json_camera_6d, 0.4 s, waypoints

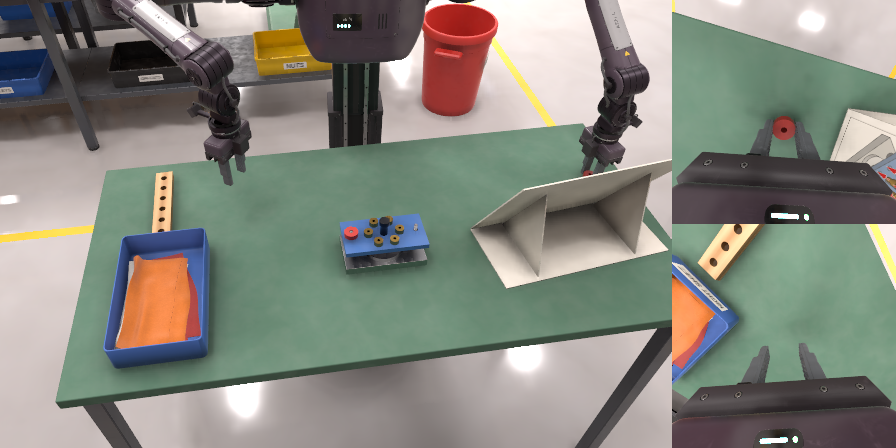R -235 -118 1310, 2 70 72, 46 -64 61, 42. L 678 -134 1503, 2 69 72, 31 68 -66, 30. Base. Camera 1872, -1 -70 -72
{"right": {"position": [-0.235, -0.118, 1.310], "rotation": [-0.886, -0.319, 0.336, 0.463, -0.643, 0.610], "gripper": 0.042}, "left": {"position": [0.678, -0.134, 1.503], "rotation": [0.951, -0.233, 0.202, 0.308, 0.681, -0.664], "gripper": 0.030}, "base": [0.000, 0.000, 0.000]}

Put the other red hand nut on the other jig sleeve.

{"right": {"position": [-0.235, -0.118, 1.309], "rotation": [-0.884, -0.323, 0.337, 0.466, -0.642, 0.609], "gripper": 0.042}, "left": {"position": [0.665, -0.168, 1.467], "rotation": [0.951, -0.229, 0.206, 0.308, 0.680, -0.666], "gripper": 0.000}, "base": [0.000, 0.000, 0.000]}
